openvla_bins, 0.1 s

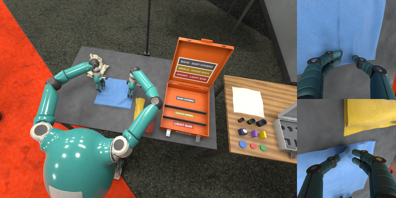R -146 -35 1242, -22 71 66, -10 66 -74, 27, tips 0 -22 146, 12 21 146, -12 21 147. L -388 -80 1255, 2 75 66, -18 65 -74, 26, tips 0 22 145, 12 -21 146, -12 -21 146. Base. Camera 1124, 5 -46 -89

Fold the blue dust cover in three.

128 126 129 127 130 128 54 128 128 128 128 128 128 128 128 128 128 126 129 128 126 129 53 128 128 128 128 128 128 128 128 128 128 128 128
